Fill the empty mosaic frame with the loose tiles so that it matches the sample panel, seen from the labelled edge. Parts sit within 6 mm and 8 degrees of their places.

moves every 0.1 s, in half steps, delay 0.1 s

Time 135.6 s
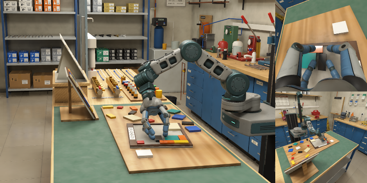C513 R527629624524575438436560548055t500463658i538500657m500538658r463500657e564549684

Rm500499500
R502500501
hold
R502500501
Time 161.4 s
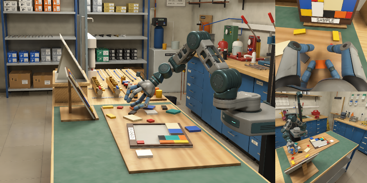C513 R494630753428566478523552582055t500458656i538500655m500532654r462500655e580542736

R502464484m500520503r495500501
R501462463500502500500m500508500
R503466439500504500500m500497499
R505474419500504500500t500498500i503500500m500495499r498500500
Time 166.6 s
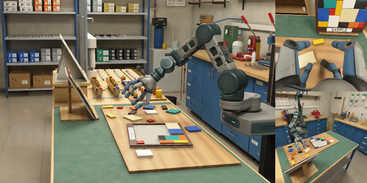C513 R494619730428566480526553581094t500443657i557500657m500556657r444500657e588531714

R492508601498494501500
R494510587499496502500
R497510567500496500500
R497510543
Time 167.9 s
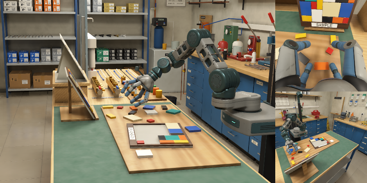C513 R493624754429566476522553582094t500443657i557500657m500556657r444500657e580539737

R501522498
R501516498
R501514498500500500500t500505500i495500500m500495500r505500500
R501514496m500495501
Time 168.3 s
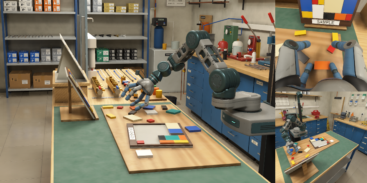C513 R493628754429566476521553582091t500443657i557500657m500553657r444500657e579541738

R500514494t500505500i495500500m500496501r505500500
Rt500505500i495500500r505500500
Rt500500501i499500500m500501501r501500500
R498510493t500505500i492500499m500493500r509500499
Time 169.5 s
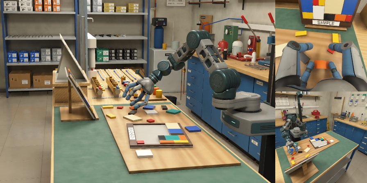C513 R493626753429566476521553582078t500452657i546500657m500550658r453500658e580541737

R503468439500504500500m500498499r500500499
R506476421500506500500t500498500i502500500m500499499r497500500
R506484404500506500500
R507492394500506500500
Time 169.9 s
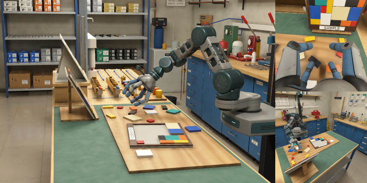C513 R494620739428566478524553581078t500451658i548500657m500549657r452500657e584535725

R508496390500506500500
R508498390500506500500
R508500390500506500500
R507500392500506500500
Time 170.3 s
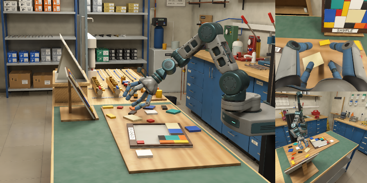C513 R496619715427566481527553580080t500450658i549500657m500549657r451500658e590530709

R507500392500506500500
R507500392501508498500t500498500i502500500m500502500r498500500
R508500390501508498500
R508500390500506500500
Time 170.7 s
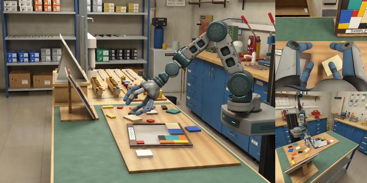C513 R497619692427566485532553578081t500450658i550500657m500550657r450500658e595527694

R507500392500506500500
R507500392502506501500
R508500390502506501500
R508498390500508500500e520516437
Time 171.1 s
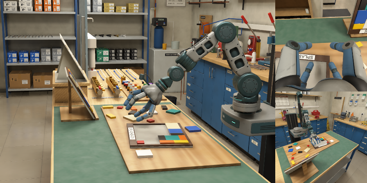C513 R499619668426566488535553577083t500449658i551500657m500551657r449500658e600528681

R507502392500508500500
R509504393502506501500
R506506404502506501500
R505508419500506500500
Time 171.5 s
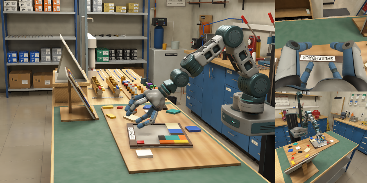C513 R500620645425566492539553575083t500449658i551500657m500551657r449500658e603531668

R505508439
R503508455499502502500
R501510473
R502510484
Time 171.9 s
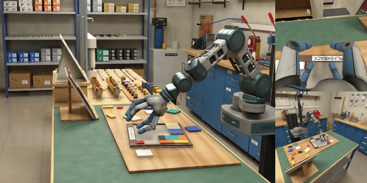C513 R501621633425566494541554574083t500449658i551500657m500551657r449500658e602535660

R501508496
R500504500500500500500
hold
hold
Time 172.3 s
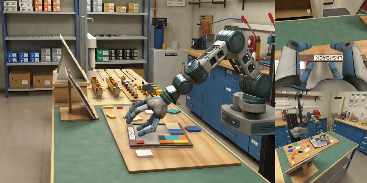C513 R501623632425566494541553574083t500449658i551500657m500551657r449500658e602536658

hold
R495488517
R492478537500498500500t500495500i506500500m500506500r494500500
R493478560500496500500
R493486575500496500500t500495500
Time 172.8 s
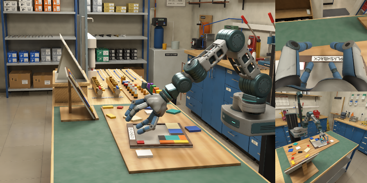C513 R500621636425566494540553574085t500448658i551500657m500552657r448500658e602534661

R493492589501494498500t500498500
R492496601501494498500
R491498605500494500500
R492500601498494499500
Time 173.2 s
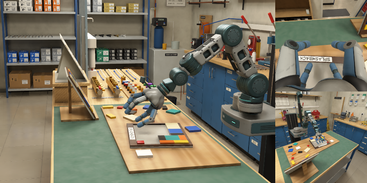C513 R499618654425566491538553576094t500443658i556500657m500556657r444500658e602530672

R492500601498494499500
R492500603500494500500
R492500603501494498500e486500552
R492500603501494498500
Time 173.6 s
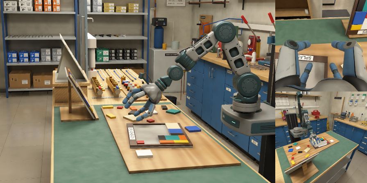C513 R497618676426566488534553578094t500443658i556500657m500557657r444500658e599527684

R494500604500494500500
R491500605498494499500
R492500603498494499500
R492500603500494500500
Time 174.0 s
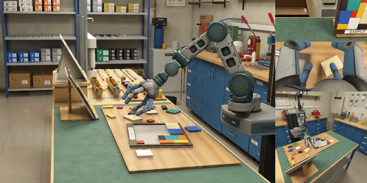C513 R496618698427566485531553579094t500443658i556500657m500557657r444500658e595528696

R494502602500494500500
R494502604500494500500
R494502604498494499500
R492504603498494499500
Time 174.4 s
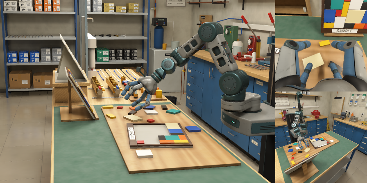C513 R495619720427566482528552581094t500443658i556500657m500557657r444500658e589530710

R492508601500494500500
R493510599500494500500e478530571
R494510585
R496510565499496502500
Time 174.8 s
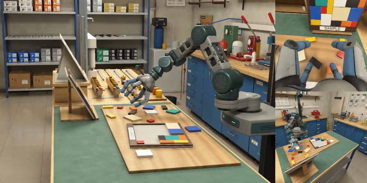C513 R493620743429567478524553582094t500443658i556500657m500557657r444500658e584535726

R497510545
R499510529
R499508512500500500500
R499506502
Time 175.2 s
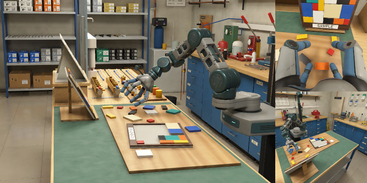C513 R492622753429566477522553582094t500443658i556500657m500557657r444500658e581539735

hold
hold
hold
R500514500500502500500
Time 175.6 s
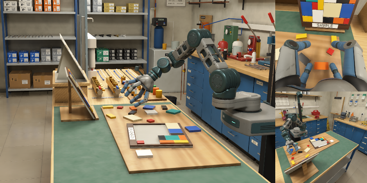C513 R492623754429566476522553582094t500443658i556500657m500557657r444500658e581539735

R502528499500504500500
R502528499
R502522499
R500516500
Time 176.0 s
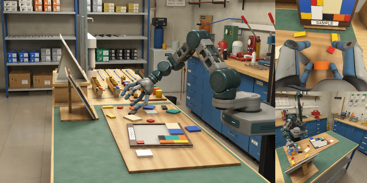C513 R493628753428566478523553582094t500443658i556500657m500557657r444500658e580540736

R500512500t500505500i495500500m500495500r505500500
R500508500r505500500
R500510500t500505500i495500500m500495500r505500500
Rt500505500i495500500m500501500r499500500
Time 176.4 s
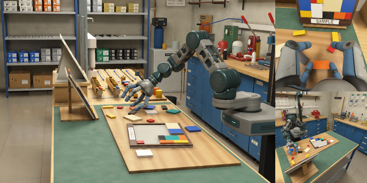C513 R493630753428566478523553582087t500447658i553500657m500553657r447500657e579541737

R498508499t500502500i497500500m500497500r503500500
Rt500508498i488500498m500487498r513500498
Rt500514497i478500495m500476495r524500495
Rt500516496i475500493m500471493r529500493
Rt500496502i506500502m500496501r503500501
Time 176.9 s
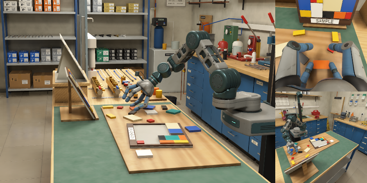C513 R493630753428566478524553582076t500456656i542500656m500551657r449500657e579542737

R498500499t500490503i515500504
R498496499m500496501r503500501
R498486499m500494500r505500500
R499472496m500493500r506500499
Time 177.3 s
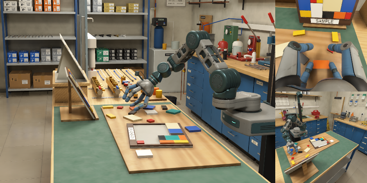C513 R493630754429566478524553582080t500453658i545500657m500552658r448500658e579541737

R503464482m500492499r507500499
R504462462500502500500m500491499r508500499
R504468437500504500500r509500499
R507476419500504500500t500498500i502500500m500492499r508500499
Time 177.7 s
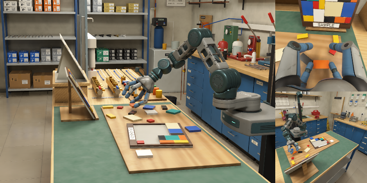C513 R493623749428566478524553581080t500452658i547500658m500552658r448500658e582537731

R506486404500504500500
R506492396500506500500m500491498r508500498
R507496392500506500500r509500498
R508498390500506500500
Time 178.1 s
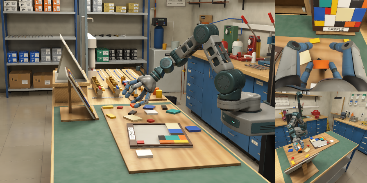C513 R494619730427566481527553580082t500451658i549500658m500552658r448500658e587531716

R508498390500506500500m500491498
R508500390500506500500m500490498r510500498e531492428
R508500390501506498500e533494428
R509498393501506498500t500498500i502500500m500491498r509500498
